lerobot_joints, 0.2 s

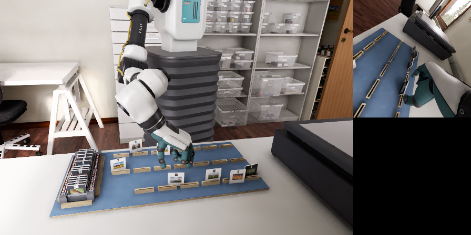R joints 28 20 75 53 -90 -68, 513 -282 84, 0 0 -100, 40 92 0, 35, tips 15 12 124, 15 81 126, 7 43 74, -10 40 66, -21 39 60. Torso joints 388. Base. Camera 999 -535 460, -82 42 -39, 45 89 2
{"j1.pos": 27.7, "j2.pos": 19.9, "j3.pos": 75.0, "j4.pos": 53.0, "j5.pos": -89.5, "j6.pos": -67.9, "grip.pos": 37, "thumb_x.pos": 15.0, "thumb_y.pos": 11.9, "thumb_z.pos": 124.2, "index_x.pos": 14.9, "index_y.pos": 81.4, "index_z.pos": 125.6, "middle_x.pos": 6.6, "middle_y.pos": 43.2, "middle_z.pos": 74.0, "ring_x.pos": -9.9, "ring_y.pos": 40.2, "ring_z.pos": 65.8, "little_x.pos": -21.4, "little_y.pos": 38.8, "little_z.pos": 59.6, "t1.pos": 388.4, "forward.pos": 0.0, "left.pos": 0.0, "turn_left.pos": 0.0}

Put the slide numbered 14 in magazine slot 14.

{"j1.pos": 28.2, "j2.pos": 19.4, "j3.pos": 73.7, "j4.pos": 52.3, "j5.pos": -88.8, "j6.pos": -68.7, "grip.pos": 37, "thumb_x.pos": 15.1, "thumb_y.pos": 11.3, "thumb_z.pos": 124.3, "index_x.pos": 14.9, "index_y.pos": 81.6, "index_z.pos": 125.7, "middle_x.pos": 6.6, "middle_y.pos": 43.2, "middle_z.pos": 74.1, "ring_x.pos": -9.9, "ring_y.pos": 40.3, "ring_z.pos": 65.7, "little_x.pos": -20.6, "little_y.pos": 38.8, "little_z.pos": 58.8, "t1.pos": 388.4, "forward.pos": -0.1, "left.pos": 0.0, "turn_left.pos": 0.0}
